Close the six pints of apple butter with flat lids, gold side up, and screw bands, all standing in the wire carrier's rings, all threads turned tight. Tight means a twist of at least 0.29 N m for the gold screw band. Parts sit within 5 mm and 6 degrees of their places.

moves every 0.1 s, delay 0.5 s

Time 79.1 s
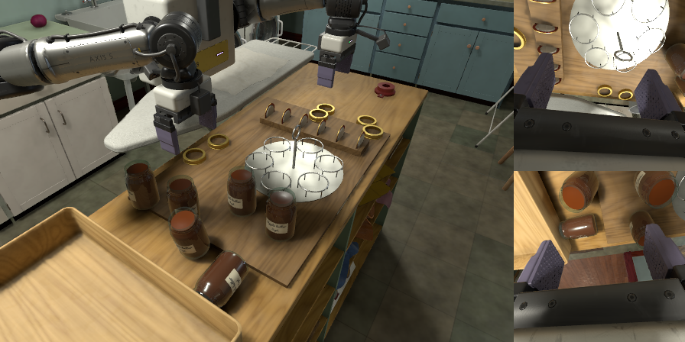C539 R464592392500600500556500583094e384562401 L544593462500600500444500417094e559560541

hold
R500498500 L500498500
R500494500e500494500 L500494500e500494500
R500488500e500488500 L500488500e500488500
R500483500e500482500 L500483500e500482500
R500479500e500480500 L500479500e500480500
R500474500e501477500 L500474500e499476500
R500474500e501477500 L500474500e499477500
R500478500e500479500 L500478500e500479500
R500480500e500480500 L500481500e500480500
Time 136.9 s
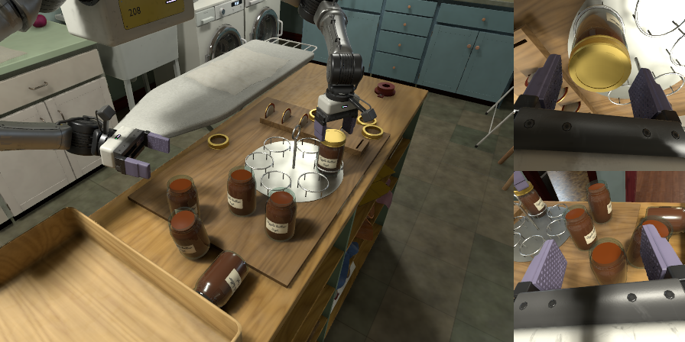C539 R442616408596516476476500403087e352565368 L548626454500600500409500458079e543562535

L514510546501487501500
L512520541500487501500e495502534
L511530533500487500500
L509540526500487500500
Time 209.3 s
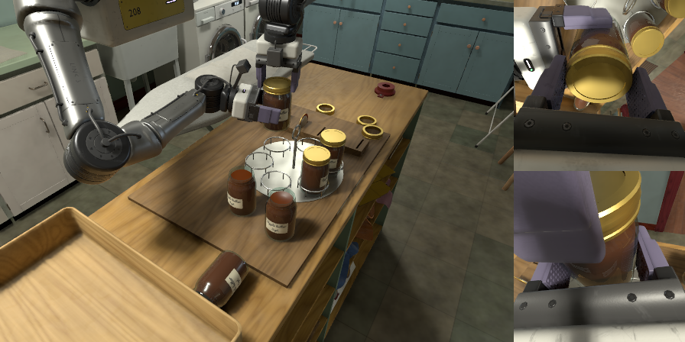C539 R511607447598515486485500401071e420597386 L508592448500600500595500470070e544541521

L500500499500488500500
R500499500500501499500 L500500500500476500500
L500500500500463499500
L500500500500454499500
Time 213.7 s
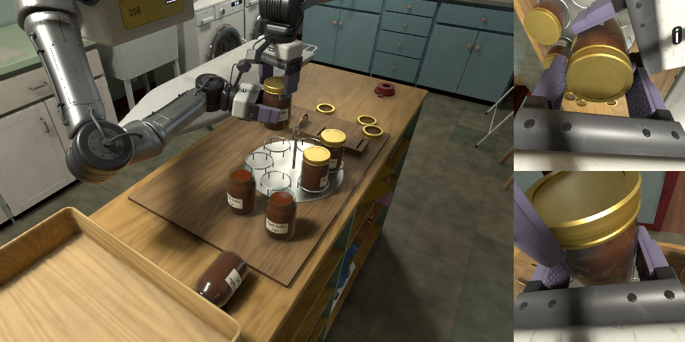C539 R511606447597515482482500402071e421597387 L508592448500600500434500575069e543546521

hold
hold
hold
hold
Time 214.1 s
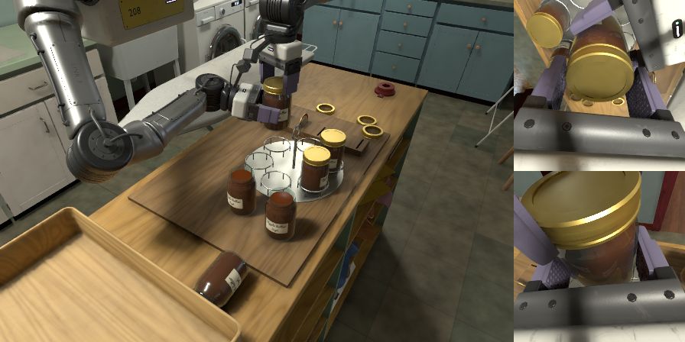C539 R511606447597515482482500402071e421597387 L508592448500600501437500578069e543546521

hold
R499501500
R494501501
R487501501 L501497500
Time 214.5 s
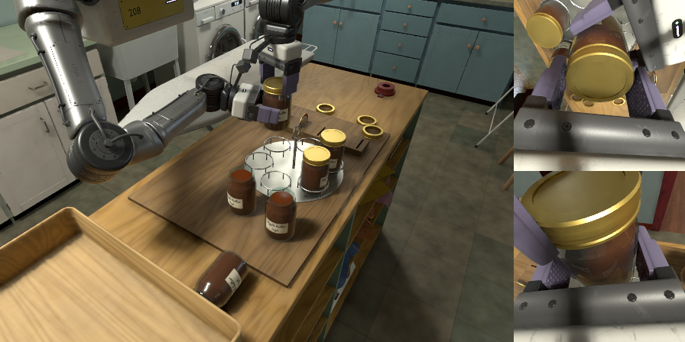C539 R511606447597515483483500402079e421597387 L508593448500600501440500580069e543546521

R476501501500501500500 L504498503500498500500
R468500498500503500500 L509498508500496500500
R465501486500507500500 L517498517500491500500
R467501471500512500500 L525498525500487500500
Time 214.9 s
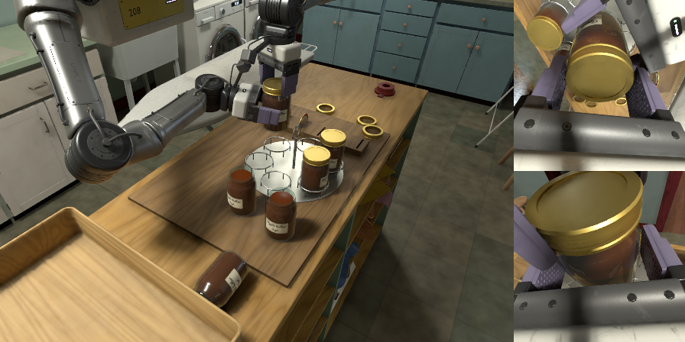C539 R510606447598515485485500401087e420597386 L508593448500600501440500580069e543546521

R469506459500516500500e467499490 L532498532500484500500
R470512455500519500500e467498491 L536498536500483500500
R469518457500519500500e468500495 L537498537500481500500
R470521463500518500500e471503499 L536500536500481500500
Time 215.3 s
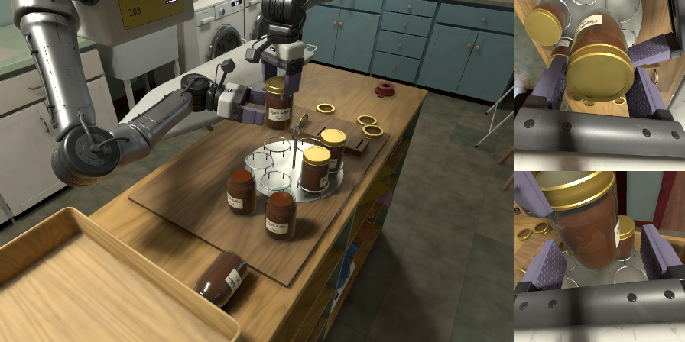C539 R498607445597515480480500402087e412599384 L512593451500600501435500576069e545546526

R476518474500514500500 L530507532501481500500
R485512484500509500500 L524516525501481500500
R494506492500505500500 L516529515500481500500
L509539508500482499500
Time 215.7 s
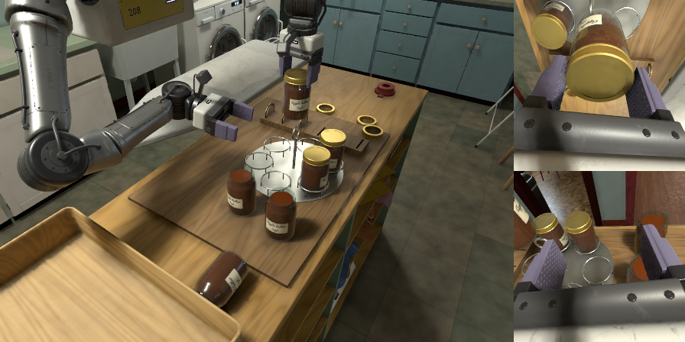C539 R485611428589515458457500410087e398598381 L526593465500600500419500558069e547545544

R500500499 L503546503500481499500
L501545501500482500500
L500539500500483500500e496518496
L500530500500485500500
